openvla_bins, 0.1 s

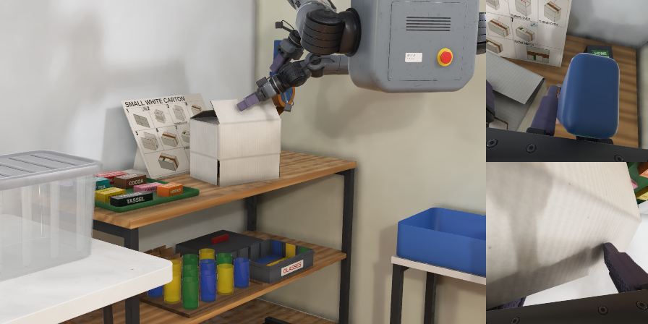R 0 -199 2597, -86 48 17, -9 19 -98, 94. L 124 -343 2741, -51 68 53, 62 -13 77, 26. Base. Camera 551, 1 -98 -19

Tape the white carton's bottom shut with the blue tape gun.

128 133 129 128 128 128 217 124 132 124 128 128 128 1 128 128 128
